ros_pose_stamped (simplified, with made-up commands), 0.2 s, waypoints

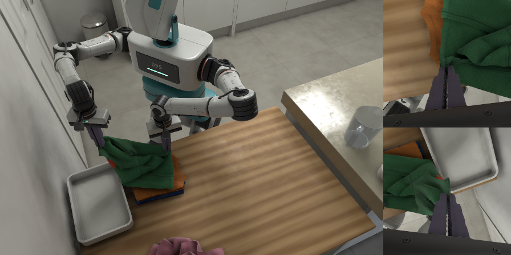R 510 -22 1052, 0 1 -100, 39 -92 -1, 4. L 328 139 906, 0 0 -100, 75 -66 0, 4. Base. Camera 907 613 1952, -54 -33 -78, -50 87 -2
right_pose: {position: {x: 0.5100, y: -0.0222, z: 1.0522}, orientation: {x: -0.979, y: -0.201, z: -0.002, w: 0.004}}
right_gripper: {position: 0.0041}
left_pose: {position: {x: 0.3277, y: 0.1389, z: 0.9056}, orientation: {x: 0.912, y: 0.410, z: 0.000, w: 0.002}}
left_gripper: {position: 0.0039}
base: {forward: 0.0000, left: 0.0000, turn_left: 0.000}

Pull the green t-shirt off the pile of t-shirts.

right_pose: {position: {x: 0.5091, y: -0.0300, z: 1.0618}, orientation: {x: -0.991, y: -0.134, z: -0.004, w: 0.015}}
right_gripper: {position: 0.0000}
left_pose: {position: {x: 0.3249, y: 0.1459, z: 0.9331}, orientation: {x: 0.912, y: 0.411, z: 0.000, w: -0.002}}
left_gripper: {position: 0.0059}
